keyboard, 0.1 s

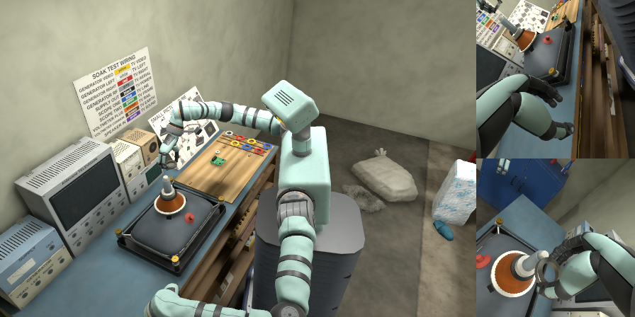R -247 755 896, 1 100 0, -64 1 -77, 38, tips 13 13 104, 20 63 105, 5 64 105. L -178 915 442, 1 100 0, 22 0 -97, 36, tips 13 -15 104, 20 -63 106, 6 -64 105. Base. Camera 1868, 0 63 78, 100 0 0

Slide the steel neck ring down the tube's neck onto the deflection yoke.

R> a5 f3 s11 x14
